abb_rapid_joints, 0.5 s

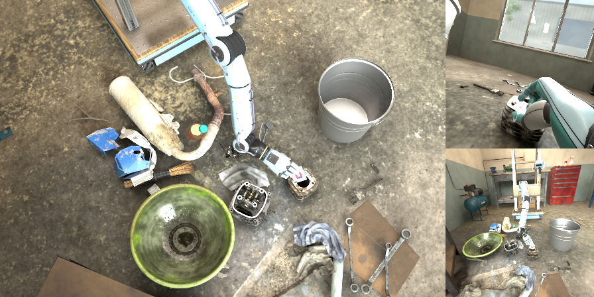R joints -6 109 -22 46 -17 -63 51, 1097 23 67, 51 52 -68, 79 3 62, 8, tips 15 38 125, 15 78 125, 6 43 75, -10 40 66, -21 39 60. Torso joints 153. Camera 1503 -501 1799, -34 17 -92, 54 84 -4
MoveAbsJ [-6.5,109.0,-22.3,46.2,-16.5,-62.6,51.0], vmax, fine, tool0;
g_MoveTo 8.2;
Set_thumb [15.2,37.5,124.6];
Set_index [15.2,78.0,125.0];
Set_middle [6.0,43.4,74.7];
Set_ring [-9.9,40.0,66.4];
Set_little [-21.2,39.0,59.9];
Set_torso [153.1];

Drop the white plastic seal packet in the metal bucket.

MoveAbsJ [-6.6,108.6,-22.4,46.6,-16.6,-62.6,51.1], vmax, fine, tool0;
g_MoveTo 0.0;
Set_thumb [15.3,43.8,122.5];
Set_index [15.2,70.1,124.5];
Set_middle [6.0,43.5,71.1];
Set_ring [-9.9,40.0,63.9];
Set_little [-21.2,39.0,57.4];
